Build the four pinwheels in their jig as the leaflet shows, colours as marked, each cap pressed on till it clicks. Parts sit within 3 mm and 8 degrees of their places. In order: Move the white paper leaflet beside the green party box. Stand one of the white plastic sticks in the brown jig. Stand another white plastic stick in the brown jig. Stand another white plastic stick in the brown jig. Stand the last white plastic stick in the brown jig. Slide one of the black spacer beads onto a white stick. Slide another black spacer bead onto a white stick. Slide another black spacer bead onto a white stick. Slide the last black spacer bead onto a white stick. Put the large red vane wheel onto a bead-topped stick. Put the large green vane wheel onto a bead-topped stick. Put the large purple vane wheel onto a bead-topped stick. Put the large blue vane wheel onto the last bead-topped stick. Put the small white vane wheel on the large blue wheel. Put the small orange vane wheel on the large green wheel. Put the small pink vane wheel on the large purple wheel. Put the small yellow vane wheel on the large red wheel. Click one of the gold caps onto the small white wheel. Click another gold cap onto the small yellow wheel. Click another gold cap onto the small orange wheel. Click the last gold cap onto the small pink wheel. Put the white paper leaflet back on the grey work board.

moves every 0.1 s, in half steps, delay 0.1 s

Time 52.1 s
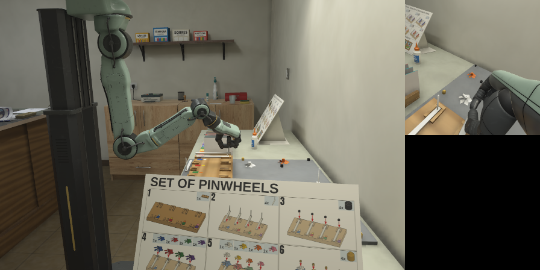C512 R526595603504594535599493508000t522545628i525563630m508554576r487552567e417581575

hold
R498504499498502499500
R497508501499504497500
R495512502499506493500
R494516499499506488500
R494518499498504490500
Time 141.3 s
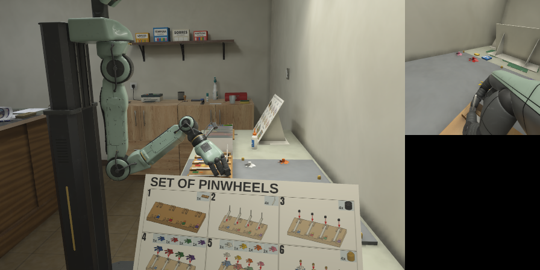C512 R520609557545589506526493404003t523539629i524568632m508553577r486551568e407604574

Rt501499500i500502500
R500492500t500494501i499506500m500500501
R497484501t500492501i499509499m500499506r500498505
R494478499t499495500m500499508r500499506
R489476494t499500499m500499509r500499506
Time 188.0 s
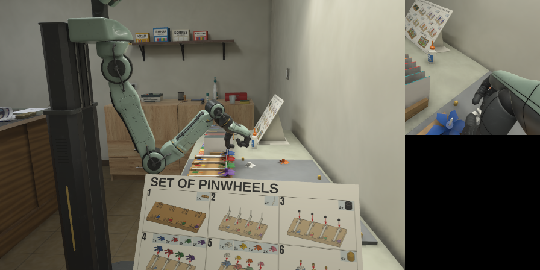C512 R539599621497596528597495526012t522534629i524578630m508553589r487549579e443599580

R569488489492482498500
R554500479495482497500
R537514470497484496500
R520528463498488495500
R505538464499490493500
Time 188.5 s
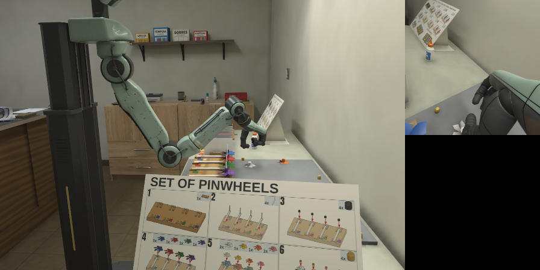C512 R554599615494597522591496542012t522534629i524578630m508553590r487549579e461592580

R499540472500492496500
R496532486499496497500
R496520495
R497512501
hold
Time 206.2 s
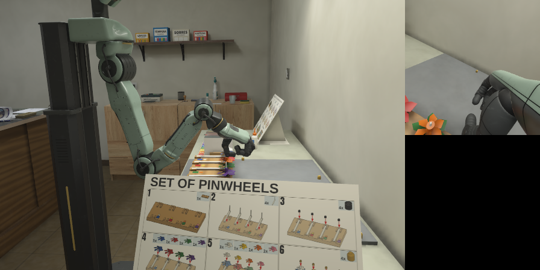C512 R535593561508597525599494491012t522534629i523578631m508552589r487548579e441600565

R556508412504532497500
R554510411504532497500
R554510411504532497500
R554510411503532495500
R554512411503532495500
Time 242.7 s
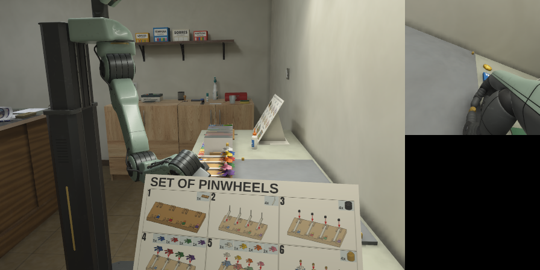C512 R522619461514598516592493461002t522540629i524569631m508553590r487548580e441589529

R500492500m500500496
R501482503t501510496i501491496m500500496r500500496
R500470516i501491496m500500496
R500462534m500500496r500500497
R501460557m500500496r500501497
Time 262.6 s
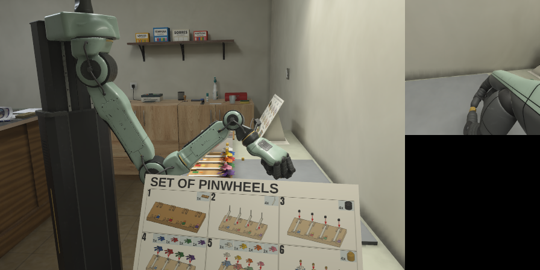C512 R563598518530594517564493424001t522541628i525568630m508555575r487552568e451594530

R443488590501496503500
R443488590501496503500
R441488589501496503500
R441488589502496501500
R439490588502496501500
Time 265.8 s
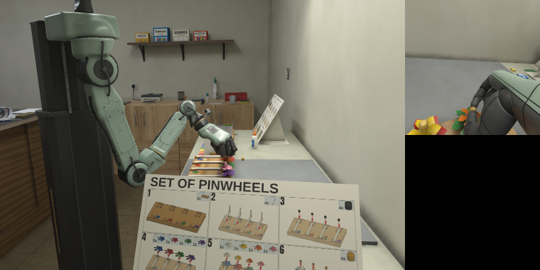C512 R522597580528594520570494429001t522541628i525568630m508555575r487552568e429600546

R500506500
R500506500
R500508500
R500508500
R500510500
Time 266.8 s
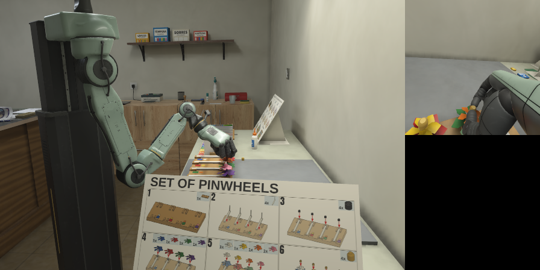C512 R522599580529594520570494429001t524541628i525568629m508555575r487552568e427601545

hold
hold
R500508500t500505498i501495498
R500502500500500500500t500500501i499500500
R500500500t500499500
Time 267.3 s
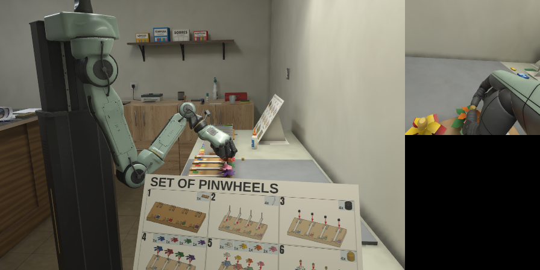C512 R522598580529594520570494429001t524541628i525568629m508555575r487552568e427601545

Rt500499500i499501500
Ri500501500
Rt500499500
Rt500495501i499505500m500500501r500500501
R500500500t500492502i499509500m500499506r500498505
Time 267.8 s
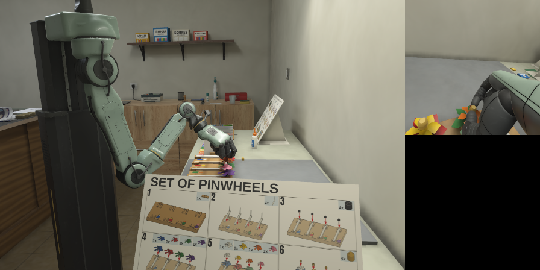C512 R522599580529593520570494429004t524539628i524570630m508555575r487552568e427601545

R500492500t499494501m500497509r500499506
R500482500t499498500i500504501m500498509r500499506
R503472504500498500500t499502500i500501501m500499508r500499506
R504466509498492499500t499502500r500498505
R510472515497486501500m500501504r500498504
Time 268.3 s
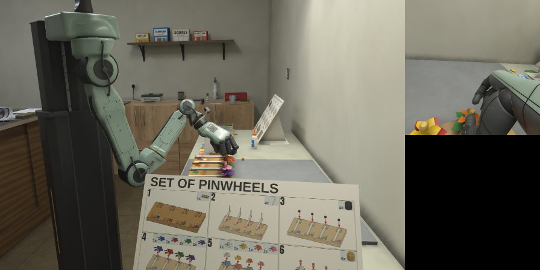C512 R522594580529593521571493430013t523533629i524578630m508552587r487550576e429600546

R514480521499480502500
R519486528499474502500r500499502
R522490535499468502500r500500501
R525494538497464501500
R526494541497462501500
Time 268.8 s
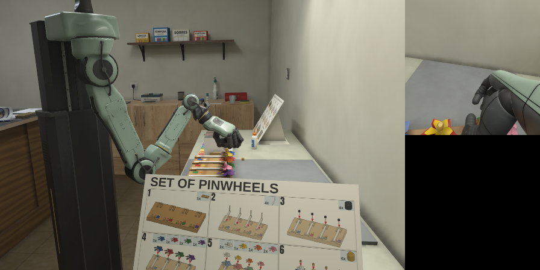C512 R527590588522594525586493449012t522534629i524579631m508553590r487548580e435598549

R526496541499462502500
R526498541499462502500
R527498542498462499500
R527500542498462499500
R526502541498462499500
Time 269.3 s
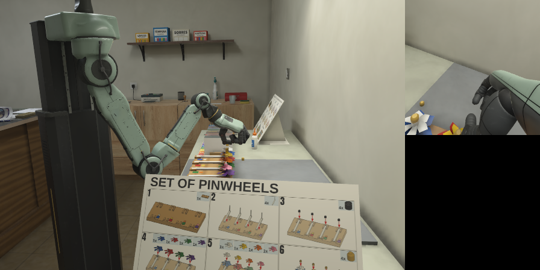C512 R534589600511595528598494483012t522534629i524579631m508553590r487548580e442596551

R525506538498462499500
R524508540498462499500
R524512540498462499500
R522514539498462499500
R520518538498462499500
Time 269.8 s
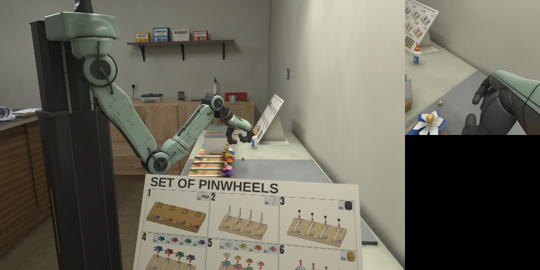C512 R540591611501596527598494520012t522534629i524579631m508553590r487548580e450592553

R521520536498462499500
R521522536499464497500
R520524538501464498500
R518526539498462499500
R519526537499462497500
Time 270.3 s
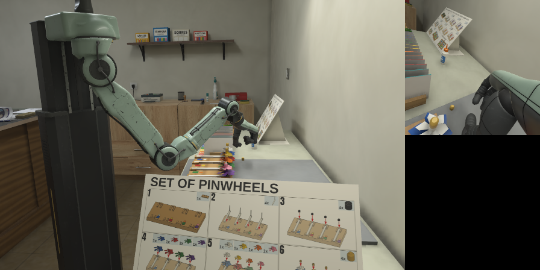C512 R545597621492597523585494553012t522534629i524579631m508553590r487548580e458587555

R519528537499462497500
R518526535499464497500
R516526534499468497500
R512526529501474498500
R507524522501480498500
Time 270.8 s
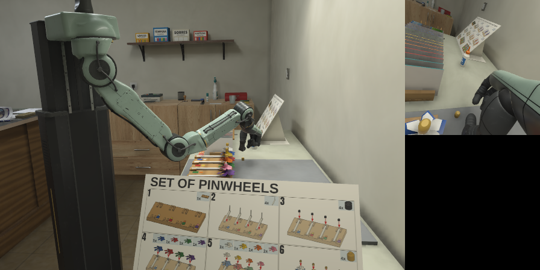C512 R550605631487598518562494578012t522534629i524579631m508553590r487548580e468579558

R503520515501488498500
R500516509501494498500
R498510504500496500500
hold
hold
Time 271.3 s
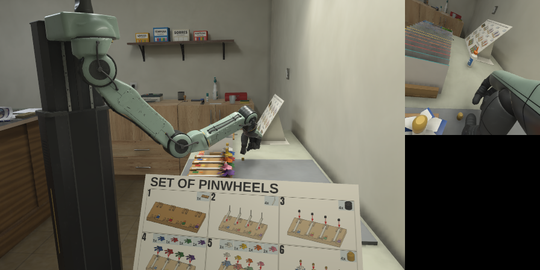C512 R550609634486598516554494584012t522534629i524579631m508553590r487548580e471576560

hold
R497504501
R496512503
R493522505
R490528506
R488530505501500498500
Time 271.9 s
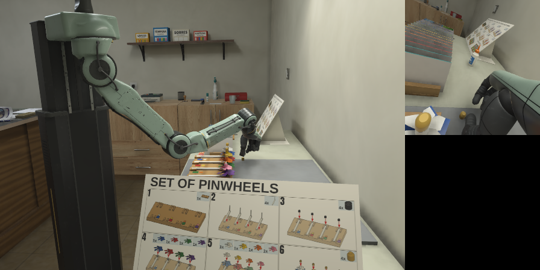C512 R549612635486598516554494584012t522534629i524579631m508553590r487548580e470577560

R490528506t500501500i500498500
R491524504i500499500
R495518504t500504499i500496499m500500498r500500498
R496512503t500502500i500497500m500499500r499500500
R497506501t500504500i501495500r500500501
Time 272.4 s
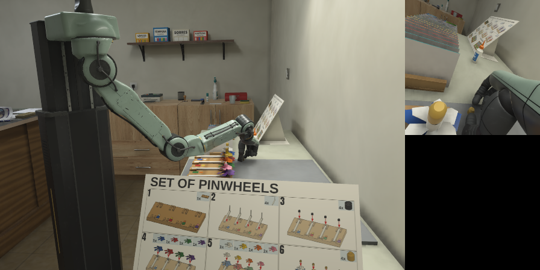C512 R547619636487598517554493584009t522536629i524576630m508553589r487549579e467580560

Ri501496500m500500501r500500501
Ri501495500
R500500500t500502500i500495500
Rt500502500i500495500
Rt500500499i500499499
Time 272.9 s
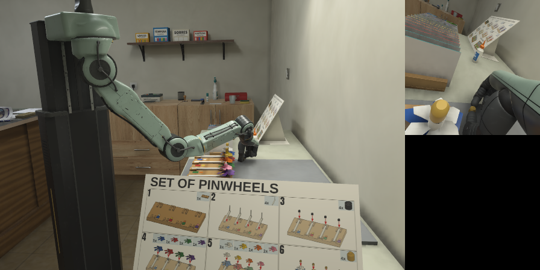C512 R547619636487598517554493584003t522540629i524570631m508553589r487549580e466580560

Rt501504497i501496497m500500497r500500497
Rt501508495i502493495m500499496r500500496
R500492500t501509496i502492496
R501484498t501510496i502491496m500500496r500500497
R506474492t501509497i501492497m500500496r500500497
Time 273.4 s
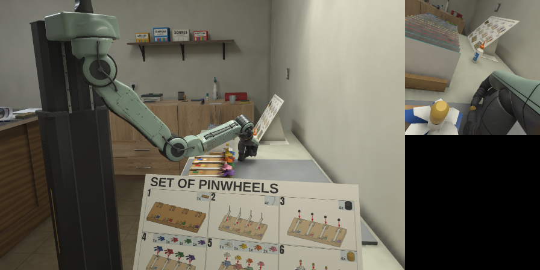C512 R547618636487598517554493584000t522541627i525568629m508552586r487549576e467580560

R512470482500502500500i500491497m500500496r500500497
R522472464m500500496r500501497
R527478446499504502500t502509496m500500496r500501497
R519480435501506503500
R503478431500508500500t502510496m500501497r500501497
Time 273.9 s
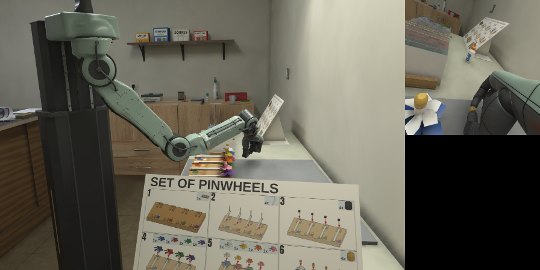C512 R552611627487598517557493582000t522541628i525568630m508552579r487550571e469579557

R484472424500510500500
R469466418499510502500
R464466410499512502500i502492495m500501498r500501498
R463468408499512502500
R461470407499512502500
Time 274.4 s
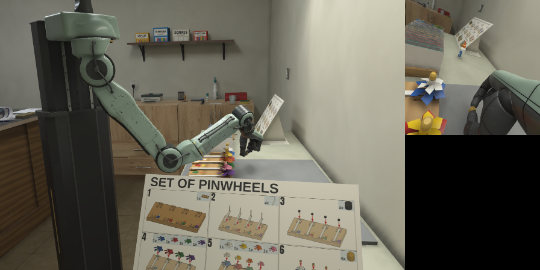C512 R546603604489598519565492576001t522541628i525568630m508554576r486551568e462586547

R461470409499514502500
R458472409499514502500
R452472411498514504500
R448476411498514504500
R446480414499512502500
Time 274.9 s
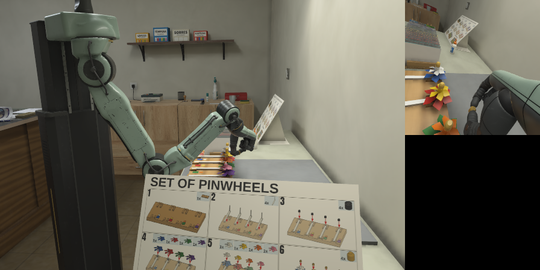C512 R534595579492598521575492566001t522541628i525568630m508554575r486551567e452594536

R448484420499512502500
R452488429498512504500
R460494443498508504500
R472500455498506504500
R483508473499504502500
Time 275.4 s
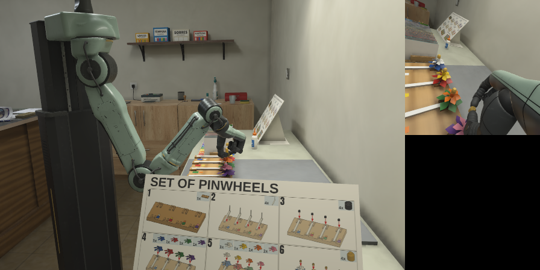C512 R521591560494598521582492557001t522541628i525568630m508554575r486551567e442598529

R491512486499502502500
hold
hold
hold
R500502500
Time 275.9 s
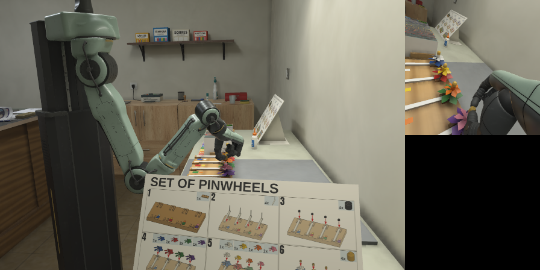C512 R520593557493598521583493556001t522541628i525568630m508554575r486551567e439599528

R502504501
R502508501
R500510500t503509496
R500510500
R500508500
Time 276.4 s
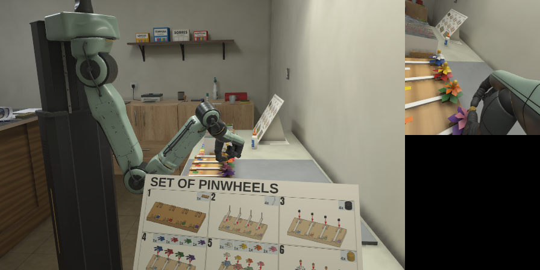C512 R520595557493598521582494556001t522541628i525568630m508554575r486551567e438599528

R500508500
R500510500
R500508500
hold
hold
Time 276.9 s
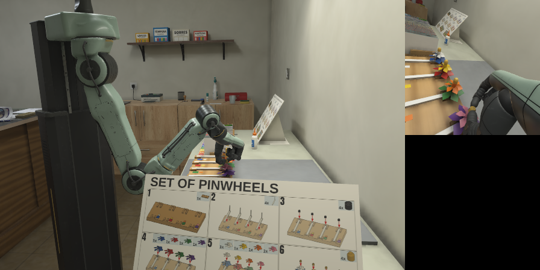C512 R520597557493598521582494556001t522541628i525568630m508554575r486551567e436600528

hold
R500502500t503510496
R500506500
R500506500
R500506500
R500508500
R500510500
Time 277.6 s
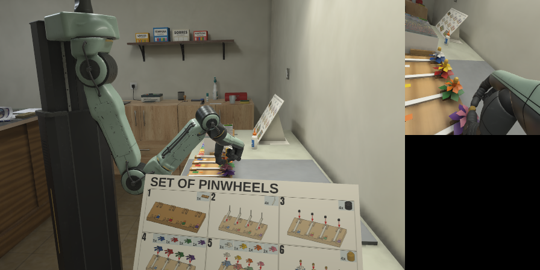C512 R520598557494598521582493556001t523541628i525568630m508554575r486551567e436600528

R500512500
R500514500
R500516500
R499518502
R499518502
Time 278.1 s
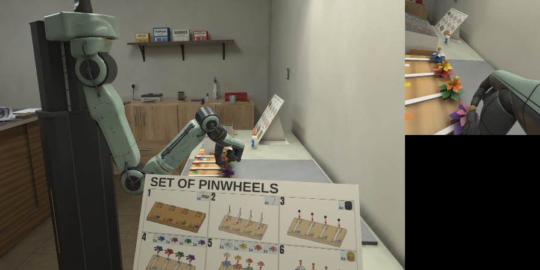C512 R520599557494598521582493556001t523541627i525568629m508554575r486551567e435600528

R500518500
R500518500
Rt500509497i501490497
hold
hold
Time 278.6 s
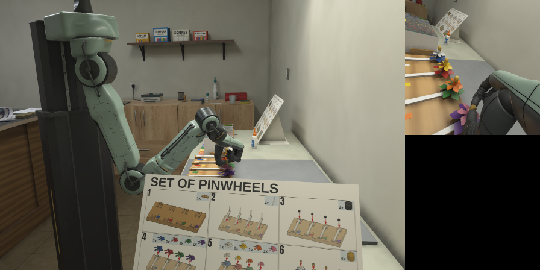C512 R520599557494598521582493556001t523541626i525568629m508554575r486551567e435600528

R500508500500500500500t500505499i501495498
R500500500500498500500t500500501i501500500
Rt500499500i500501500
R500502500500500500500
Rt501499500i500501500
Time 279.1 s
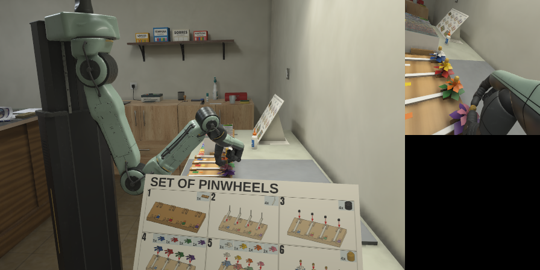C512 R520599557494598521582493557002t523540627i525570629m508554575r486551567e435600528

Rt501499500
Rt501494502i500505500m500500501r500500501
R500500500t499491501i498512500m500499506r500498506
R500492500t499489501i498514500m500499507r500499506
R500482500t499493501i498509501m500500507r500499506
